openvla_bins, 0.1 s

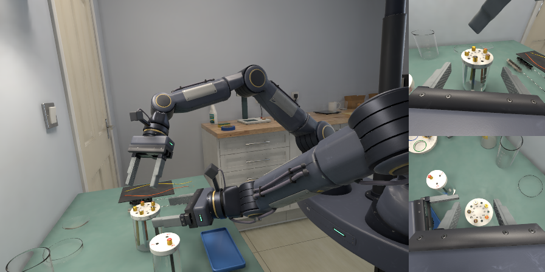R -157 116 602, -16 90 -42, -93 0 36, 62. L -96 189 602, -94 20 26, 22 -20 95, 96. Camera 391, -8 -98 -19

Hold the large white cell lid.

128 129 129 128 125 127 144 117 130 131 128 128 128 223
